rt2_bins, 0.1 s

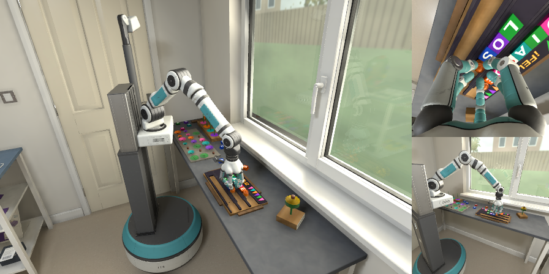R 466 -446 59, 0 0 -100, 100 -7 0, 28, tips 0 -22 146, 21 -7 146, 13 18 147, -13 18 146, -20 -7 146. Base. Camera 274 -1388 776, 7 90 -42, 99 -10 -6

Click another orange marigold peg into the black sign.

0 128 128 128 128 128 128 237 128 131 128 125 129 128 127 126 129 130 125 128 131 129 128 128 128 128
